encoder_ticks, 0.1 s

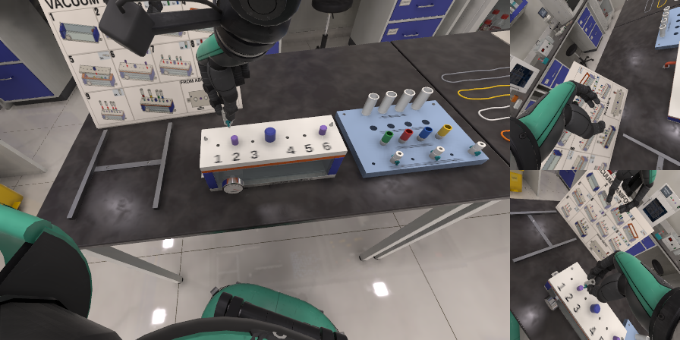R joints 114 13 -87 108 75 -67 54, 400 161 1004, 0 1 -100, 68 73 1, 5, tips 15 35 124, 24 56 126, 6 55 125, -10 43 56, -22 41 51. L joints 138 80 -103 104 99 -75 5, 507 351 1087, 0 0 -100, -94 34 0, 36, tips 15 -21 124, 24 -72 125, 7 -73 125, -10 -40 66, -22 -39 59. Torso joints 197. Base. Head 17 46. Camera 153 24 1231, 52 21 -83, 29 -96 -5
3348,2193,1060,3276,2905,1280,2665,5,15,35,124,24,56,126,6,55,125,-10,43,56,-22,41,51,3619,2962,880,3230,3175,1195,2105,36,15,-21,124,24,-72,125,7,-73,125,-10,-40,66,-22,-39,59,197,0,0,2048,2244,2569

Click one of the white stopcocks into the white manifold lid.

3335,2141,1022,3259,2856,1309,2715,0,18,52,118,22,47,122,5,48,122,-10,43,56,-22,42,51,3620,2961,881,3230,3175,1194,2107,36,15,-21,124,24,-72,125,7,-73,125,-10,-40,66,-21,-40,59,196,0,0,2048,2244,2569
